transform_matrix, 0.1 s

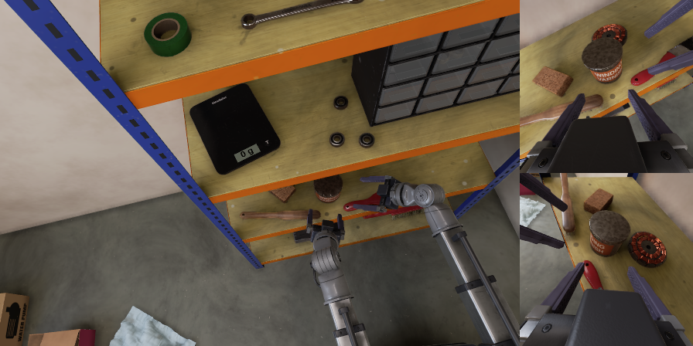R 754 92 70, 38 62 -69, 90 -41 13, 80. L 696 217 70, 72 -11 -69, -27 -95 -14, 80. Camera 341 282 1242, 41 10 -91, -9 -99 -15
right matrix: 0.200 0.903 0.380 0.754 0.673 -0.409 0.616 0.092 0.712 0.132 -0.690 0.070; gripper: 0.080
left matrix: 0.642 -0.273 0.716 0.696 -0.286 -0.952 -0.106 0.217 0.711 -0.137 -0.690 0.070; gripper: 0.080

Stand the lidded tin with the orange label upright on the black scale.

right matrix: 0.178 0.913 0.368 0.757 0.693 -0.382 0.611 0.096 0.698 0.146 -0.701 0.067; gripper: 0.049
left matrix: 0.646 -0.291 0.706 0.700 -0.310 -0.945 -0.106 0.217 0.698 -0.151 -0.700 0.067; gripper: 0.049
